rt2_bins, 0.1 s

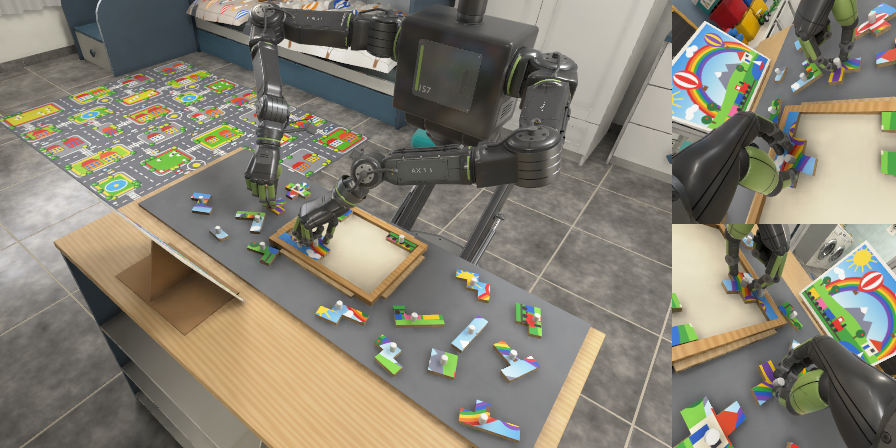R 480 -232 34, 1 0 -100, 87 49 1, 5, tips 15 36 124, 24 59 126, 6 53 125, -10 41 63, -21 39 57. L 523 -41 45, 1 0 -100, -65 76 0, 24, tips 15 -28 125, 24 -65 125, 6 -68 125, -10 -40 66, -21 -40 59. Base. Camera 1093 454 732, -60 -47 -65, -63 78 3

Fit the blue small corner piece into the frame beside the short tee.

0 128 128 128 128 128 128 248 128 128 128 128 128 128 128 128 128 128 128 128 128 128 128 128 128 134 128 128 128 186 128 128 128 128 128 128 128 128 128 128 128 128 128 128 128 128 128 128
